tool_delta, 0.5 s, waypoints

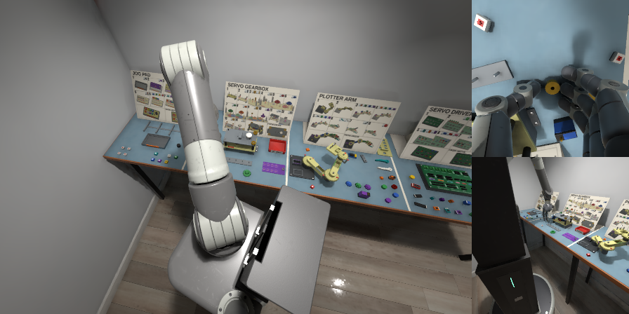R -137 849 635, -3 100 1, -88 -3 48, 32, tips 0 -28 176, 30 25 178, 0 27 178, -30 26 178. Base. Head -64 56. Camera 873, 0 83 56, 100 0 0

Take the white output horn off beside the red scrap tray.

R491489456500499521511t500494500i500507501m500506500r500506500 B500500500
